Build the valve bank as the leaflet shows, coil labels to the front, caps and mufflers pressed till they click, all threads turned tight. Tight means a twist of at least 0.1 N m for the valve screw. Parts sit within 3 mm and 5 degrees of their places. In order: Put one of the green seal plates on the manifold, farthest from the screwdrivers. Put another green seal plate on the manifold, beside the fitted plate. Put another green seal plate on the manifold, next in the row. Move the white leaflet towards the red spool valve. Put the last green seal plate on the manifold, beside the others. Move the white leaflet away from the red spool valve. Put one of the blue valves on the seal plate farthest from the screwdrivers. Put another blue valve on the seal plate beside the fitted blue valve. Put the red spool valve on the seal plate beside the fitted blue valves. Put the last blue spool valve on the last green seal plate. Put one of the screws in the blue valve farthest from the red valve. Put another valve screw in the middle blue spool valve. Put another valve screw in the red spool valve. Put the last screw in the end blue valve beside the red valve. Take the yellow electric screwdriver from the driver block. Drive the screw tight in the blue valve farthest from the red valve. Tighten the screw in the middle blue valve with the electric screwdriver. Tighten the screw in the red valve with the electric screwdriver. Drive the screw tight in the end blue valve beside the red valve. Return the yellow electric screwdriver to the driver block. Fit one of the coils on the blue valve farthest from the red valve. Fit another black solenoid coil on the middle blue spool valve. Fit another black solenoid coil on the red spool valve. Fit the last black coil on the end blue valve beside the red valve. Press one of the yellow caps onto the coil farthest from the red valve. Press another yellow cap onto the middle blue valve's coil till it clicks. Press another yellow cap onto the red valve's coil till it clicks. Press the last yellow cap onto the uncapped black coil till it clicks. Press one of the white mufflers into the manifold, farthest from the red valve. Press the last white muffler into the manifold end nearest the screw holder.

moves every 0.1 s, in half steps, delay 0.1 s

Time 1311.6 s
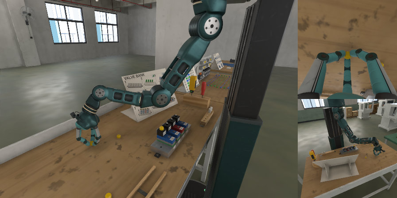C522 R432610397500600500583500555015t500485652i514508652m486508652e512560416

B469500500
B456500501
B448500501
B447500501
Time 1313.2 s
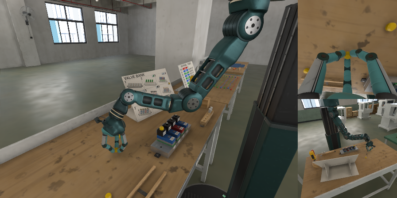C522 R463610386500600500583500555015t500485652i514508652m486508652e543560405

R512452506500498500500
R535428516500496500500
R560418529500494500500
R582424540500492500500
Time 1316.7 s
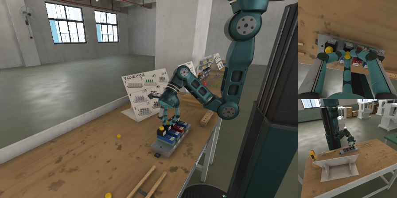C522 R522593415498600503577500564015t500485652i514508652m486508651e590572411

R500504500t500520488i474486482m526486482
R500506500t500521488i473485481m527485481
R500508500i473485481m527485481
R500510500m527485481
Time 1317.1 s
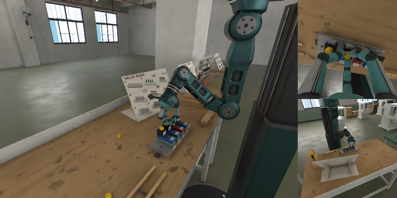C522 R522593415498600502577500564012t500487651i513507651m487508651e590572410

R500512500500500500500
R500514500
R500518500
R500520500
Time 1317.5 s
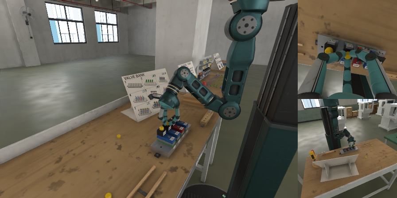C522 R522594415496600503577501564012t500488651i513508651m486508651e591572410

R500522500
R500524500
R500526500
R500528500
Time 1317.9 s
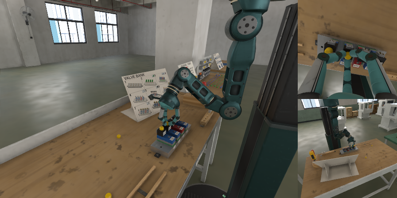C522 R522594415496600502577502564013t500487651i514508651m487508650e591572410

hold
R496502501500500500500
R497502500500500497500
hold
hold
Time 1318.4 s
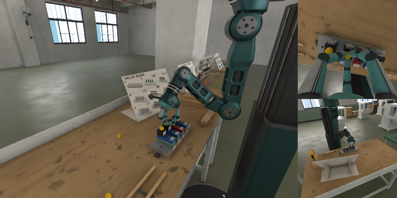C522 R522594415496600503577501564012t500488650i513507651m486508651e591572410

hold
hold
R500506500t500517490i477487484m525486483
R500504500t500508496i489494494m512493494
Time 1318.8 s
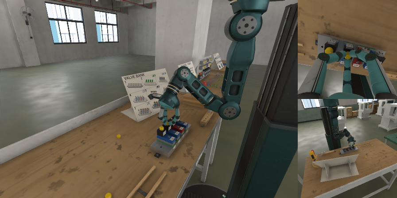C522 R522594415497600503577501564011t500488651i513507651m486508651e591572410

R500502500t500499500i500500501m500500501
R500500500499500498500i501500500m499500500
R500496500t500499499i501500499m499501499
R500488500t500499500i501501499m499501499
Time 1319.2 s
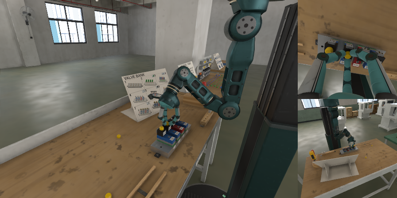C522 R522593415497600502577501564016t500486651i515509652m485509652e590572410

R500472500t500498499i502501499m498501499
R495458494500498500500t500496500i502501500m498501500
R473458462502490499500t500495501i502501501m498501501
R448468429500484497500t500496502i502501501
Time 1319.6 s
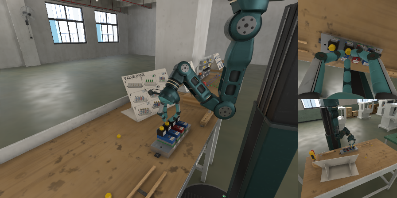C522 R521587413497600502576501565021t500483650i516509651m483510651e586572412

R434482412499482498500t500497501i502501501m499501501
R432492409499484498500t500498501
R434500407499486498500
R434504407497490500500
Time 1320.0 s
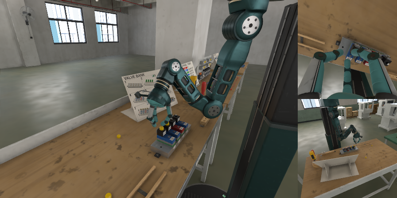C522 R507583395499600503567499574025t500479652i518510652m482511652e570571411

R432508409497492500500
R432512409
R431516407497498500500
R432520409
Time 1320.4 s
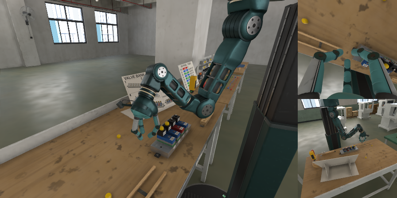C522 R493585374500600502564498577026t500478653i518511652m482511652e557567403

R432524411
R434530412
R436536413497502502500
R436542418496504501500
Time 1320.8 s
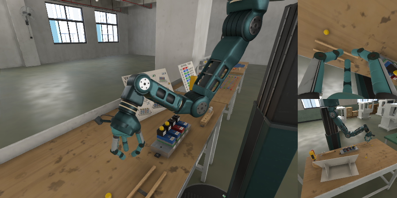C522 R479591355501600502563498577026t500478653i518511652m482511652e546560394

R440556422497504500500
R447568435498504501500
R465568458
R483558481
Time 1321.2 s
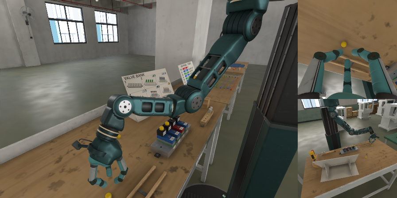C522 R467603339502600501565498576026t500478653i518511652m482511652e536550384

R494542495
R498524501
R500512503498502501500
hold
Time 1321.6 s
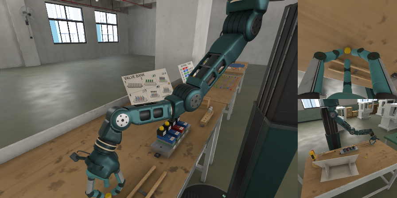C522 R466610337501600500565499576026t500478653i518511652m482511652e534548382

R500502503
hold
hold
R500508503500500503500t500497500i503502500m497502500
R501516504t500496500i504502500m496502500
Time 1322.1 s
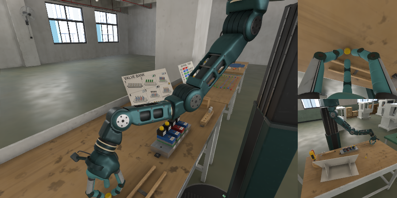C522 R466611338501600500566499575026t500478653i518511652m482511652e534548383

R502522503
R501524502
R500520500
R499512498
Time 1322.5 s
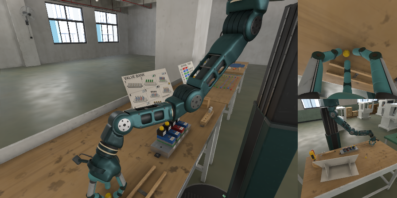C522 R466615338500600500566500575034t500475653i522513652m478513652e535549383

R499506498
hold
hold
hold
